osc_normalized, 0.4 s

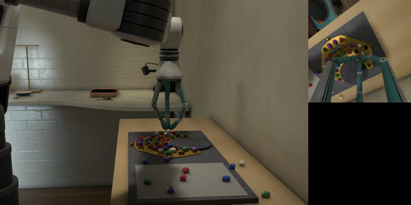R 452 239 53, 0 0 -100, 80 60 0, 5, tips 0 -9 199, 7 4 199, -8 4 199. Base. Camera 468 -741 301, -6 98 -17, 100 6 0

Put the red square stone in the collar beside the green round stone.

[0.064, -0.547, 0.051, 0.005, -0.005, -0.037, 0.72, 0.000, -0.020, -0.002, 0.022, 0.013, 0.001, -0.019, 0.013, 0.001, 0.001, -0.002, 0.000]
